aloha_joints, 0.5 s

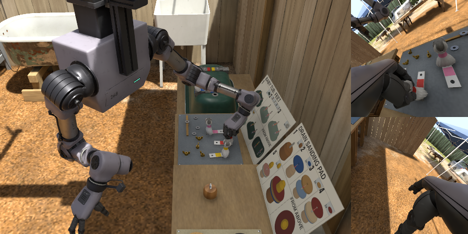R joints -25 -7 137 -45 -107 76, 209 -360 213, 0 0 -100, -8 -100 0, 96, tips 15 -12 123, 26 105 124, 5 106 125, -11 40 67, -27 38 60. L joints 0 41 81 74 -102 -118, 304 462 59, 0 0 -100, 41 91 0, 13, tips 15 -32 124, 21 -59 125, 5 -60 126, -11 -40 60, -27 -38 55. Torso joints 589. Base. Camera 800 -686 1111, -47 64 -60, 82 57 -3
[-0.006, 0.717, 1.422, 1.287, -1.775, -2.064, 0.13, 0.015, -0.032, 0.124, 0.021, -0.059, 0.125, 0.005, -0.060, 0.126, -0.011, -0.040, 0.060, -0.027, -0.038, 0.055, -0.430, -0.114, 2.393, -0.794, -1.873, 1.326, 1.00, 0.015, -0.012, 0.123, 0.026, 0.105, 0.124, 0.005, 0.106, 0.125, -0.011, 0.040, 0.067, -0.027, 0.038, 0.060, 0.589, 0.000, 0.000, 0.000]

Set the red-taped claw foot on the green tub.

[-0.078, 0.871, 1.616, 1.466, -1.759, -1.914, 0.00, 0.020, -0.066, 0.108, 0.019, -0.041, 0.117, 0.005, -0.041, 0.116, -0.011, -0.042, 0.056, -0.027, -0.039, 0.052, -0.429, -0.117, 2.391, -0.796, -1.870, 1.325, 1.00, 0.015, -0.012, 0.123, 0.026, 0.105, 0.124, 0.005, 0.106, 0.125, -0.011, 0.040, 0.067, -0.027, 0.038, 0.060, 0.590, 0.000, 0.000, 0.000]
